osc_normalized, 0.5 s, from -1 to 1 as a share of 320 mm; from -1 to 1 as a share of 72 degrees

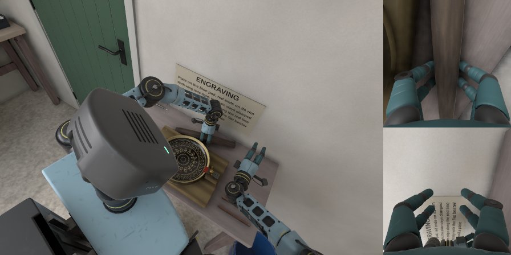R 586 -137 171, 98 18 0, 0 0 -100, 49, tips 18 -33 131, 19 33 131, -19 33 131, -19 -33 131. L 578 111 15, 0 0 -100, 86 50 0, 38, tips 19 27 131, 19 -27 131, -19 -28 132, -19 27 131. Base. Camera 20 -158 855, 52 34 -79, 68 -72 13

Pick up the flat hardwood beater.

[0.000, 0.000, 0.000, 0.000, 0.000, 0.000, 0.12, 0.000, 0.000, 0.000, 0.000, 0.000, 0.000, 0.000, 0.000, 0.000, 0.000, 0.000, 0.000, 0.000, 0.000, 0.000, 0.000, 0.000, 0.000, 0.67, 0.000, -0.022, -0.007, 0.000, 0.035, -0.010, 0.000, 0.039, -0.013, 0.000, -0.041, -0.013, 0.000, 0.000, 0.000]
